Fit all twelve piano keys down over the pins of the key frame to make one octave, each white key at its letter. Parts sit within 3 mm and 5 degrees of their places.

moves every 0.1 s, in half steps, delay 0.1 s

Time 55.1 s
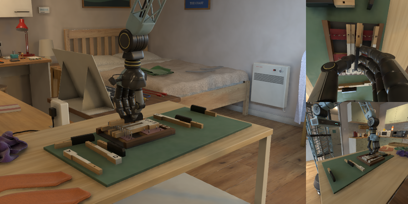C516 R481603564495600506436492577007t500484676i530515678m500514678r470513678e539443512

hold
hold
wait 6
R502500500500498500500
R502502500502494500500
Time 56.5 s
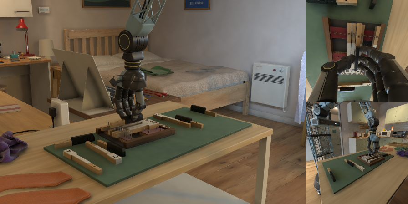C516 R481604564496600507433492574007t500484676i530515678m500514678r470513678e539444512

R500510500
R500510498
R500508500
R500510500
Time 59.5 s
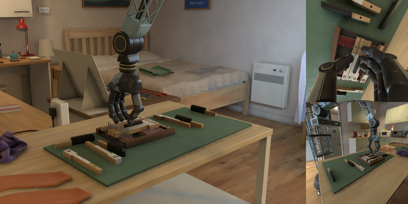C516 R475604550494600504414493551018t500479676i530520678m500519678r470519679e539443509

R442500372500418500500
R444502372498418498500
R444502376498420498500
R446512378500422500500
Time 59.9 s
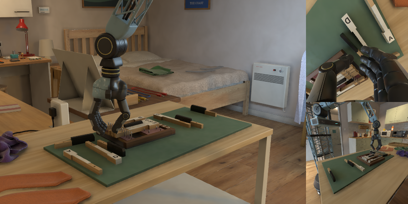C516 R461604520494600500401494484018t500479676i530520678m500519678r470519679e536446500

R448518384500426500500
R458524406498440500500
R468522432498456500500
R482514460498474500500
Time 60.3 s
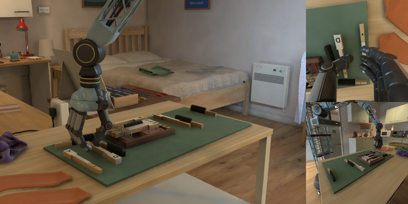C516 R451608499496600497419495441018t500479676i530520678m500519678r470519679e533454495

R490506480498488502500
R496500494500496502500
hold
hold
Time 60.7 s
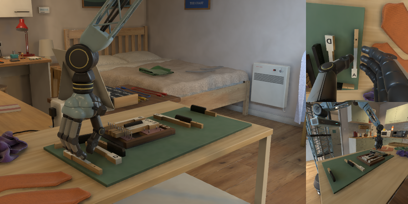C516 R449610493496600496428495431018t500479676i530520678m500519678r470519679e532458493

hold
R500500502
hold
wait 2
R504512502
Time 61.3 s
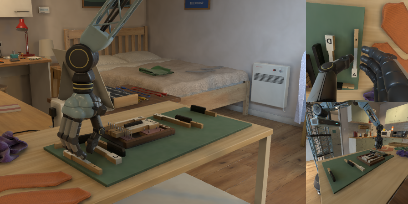C516 R449610493496600496427494431018t500479676i530520678m500519678r470519679e532458493

R506522504
R504526504
R500524502
R502524500
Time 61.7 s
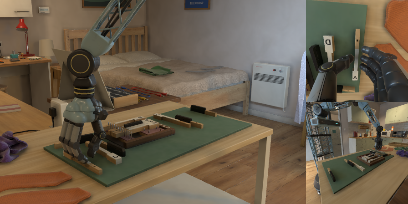C516 R449614493496600496427494431018t500479676i530520678m500519678r470519679e532460494

R500520500
R500514500
R500508500
R500504500
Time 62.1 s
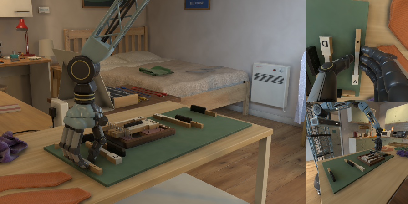C516 R449619493496600496427495431018t500479676i530520678m500519678r470519679e531464494

hold
Rt500502500i500498500m500497500r500497500
Rt500506500i500495500m500494500r500494500
Rr500494500
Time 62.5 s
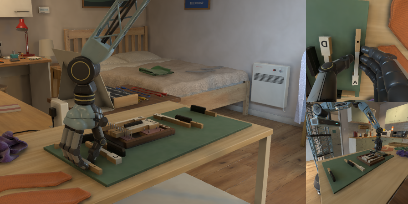C516 R449619493496600496427494431016t500479676i530519678m500518678r470518679e531465494

Rt500506500i500495500m500494500r500494500
Rt500501499i500495500m500499499r500499499
Rt500503499i500499500m500498499r500497499
Rt500507497i500499499m500496498r500496498
Rt500510496i500497498m500495498r500494498
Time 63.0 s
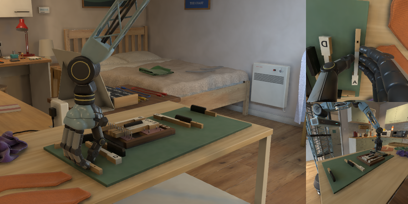C516 R449619493496600496427494431010t500482677i530514679m500515678r470514679e531464494

Rt500512496i500495498m500494498r500493498
Rt500511496
Rm500494498
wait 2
R502484502
